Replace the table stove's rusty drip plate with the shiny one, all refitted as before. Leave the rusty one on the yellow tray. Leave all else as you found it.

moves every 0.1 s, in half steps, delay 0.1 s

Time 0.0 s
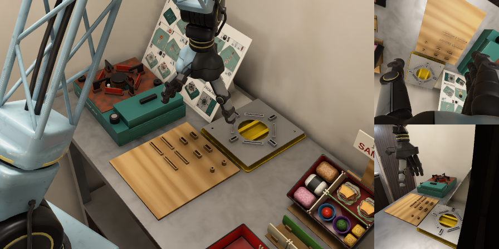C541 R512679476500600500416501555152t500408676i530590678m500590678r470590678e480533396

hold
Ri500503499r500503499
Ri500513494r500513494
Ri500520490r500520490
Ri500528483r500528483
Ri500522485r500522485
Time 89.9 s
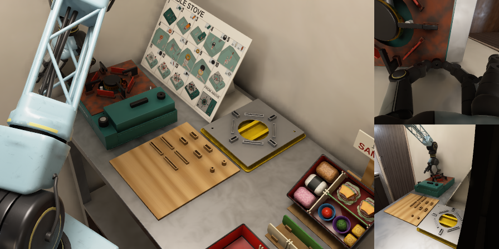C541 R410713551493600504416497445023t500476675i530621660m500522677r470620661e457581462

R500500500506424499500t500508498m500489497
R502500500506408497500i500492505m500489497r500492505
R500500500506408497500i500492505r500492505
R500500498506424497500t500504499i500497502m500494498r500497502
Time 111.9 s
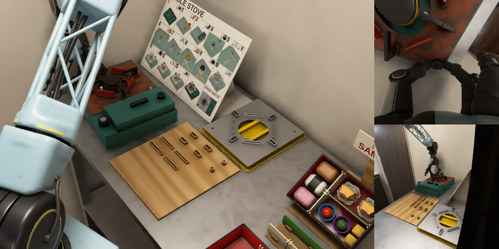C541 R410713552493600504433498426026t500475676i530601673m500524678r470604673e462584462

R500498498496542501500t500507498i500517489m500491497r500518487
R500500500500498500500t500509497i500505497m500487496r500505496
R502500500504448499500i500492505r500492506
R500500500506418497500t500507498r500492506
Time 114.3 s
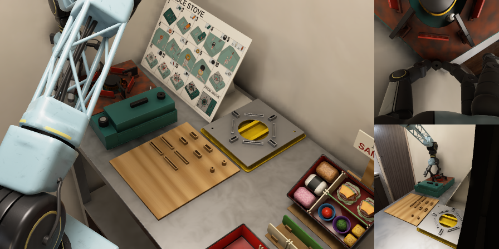C541 R410713551493600504480502402024t500475675i530612667m500523677r470613667e468588463

R498498500494588503500
R500498500494590503500
R502500500494578503500t500502500i500511491m500498500r500510491
R500500498496548501500t500505499i500507495m500493498r500508493
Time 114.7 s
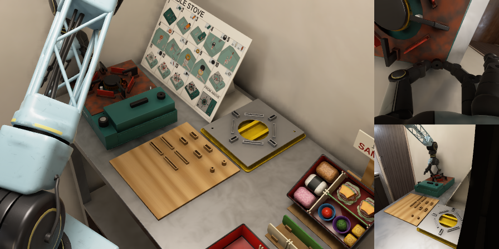C541 R410713551493600504424497435026t500474675i530613666m500524677r470614666e461583462

R500498500498508500500t500508498i500497502m500488497r500502498
R502500500502458498500r500497503e524514501
R502500500506422497500t500508498i500492506m500489497r500495504
R502498498508410497500i500492505r500496503
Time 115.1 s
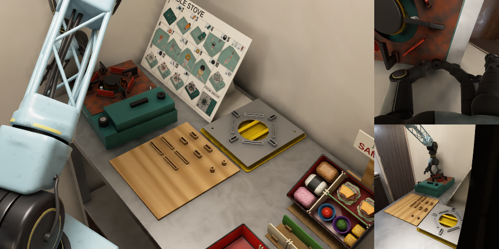C541 R410713551493600504436499423021t500477675i530613666m500522677r470613667e462584462

R500500498506408497500i500492505m500488496r500496503
R500500500506426497500t500504498i500498501m500494498r500499501
R500500500504458499500t500500499i500505497m500501500r500502498
R500500500500504500500r500503498
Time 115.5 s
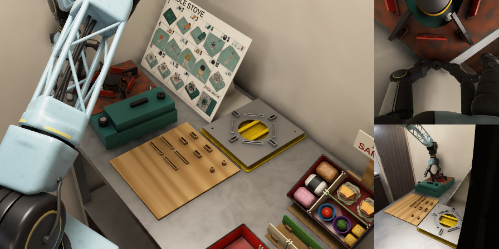C541 R410713551493600504484503401023t500476676i530609669m500522677r470610669e468588463

R500500500496552501500t500499500m500501500
R500498500494582503500m500501500
R500498498494590503500t500499500m500501500
R502500500494590503500t500499500i500512490r500508494
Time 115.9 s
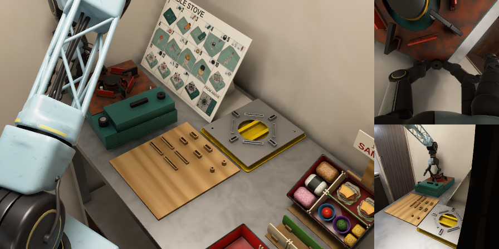C541 R410713551493600504444499417026t500475676i530613667m500524678r470613667e464585462

R500500500495568503500t500503499i500510492m500495499r500511491
R500498500498536502500t500506498i500502499m500490497r500506495
R502498498498514500500t500508498i500492506m500487496r500498501
Ri500492506r500492506
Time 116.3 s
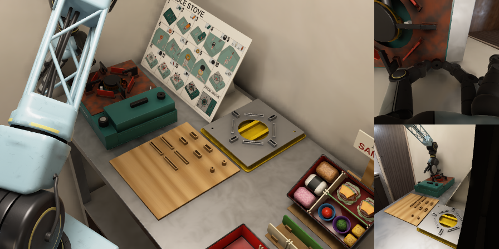C541 R410713551493600504415496448022t500477675i530618663m500522677r470619662e458581462

R500500500t500507498i500492506r500492506
Ri500492505m500488496r500492505
R500500500500498500500i500492505r500492505
R500498500502472500500i500492505r500492505
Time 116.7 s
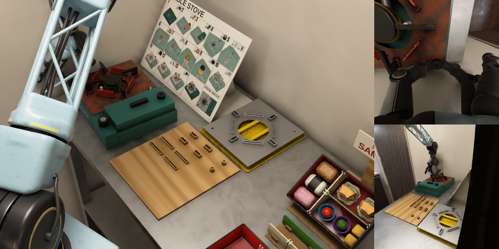C541 R410713551493600504415496447021t500477675i530607670m500521677r470609669e458581462

R500498498506436499500i500492505r500492505
R502500498506416497500t500507498i500492504r500492505
R500500500506410497500
R500500500506412497500t500506498i500498501m500491497r500497501
